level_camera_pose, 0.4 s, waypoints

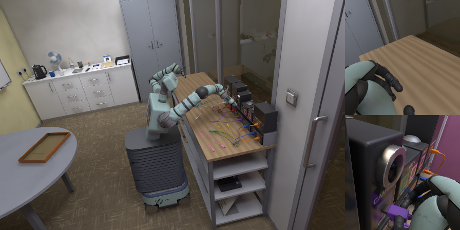R 404 875 1575, 55 82 16, 27 0 -96, 4, tips 14 28 91, 15 51 92, 6 38 53. L 32 771 2103, 52 85 3, 7 0 -100, 15, tips 14 -20 91, 14 -59 92, 6 -36 62. Base. Camera 1013, -7 49 87, 99 13 0
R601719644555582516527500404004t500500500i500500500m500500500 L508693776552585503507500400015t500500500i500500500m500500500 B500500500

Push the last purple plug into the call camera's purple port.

R602719644555582516527500404000t503519489i505478484m500501499 L508693776552586503507500400015i500499500m500500499
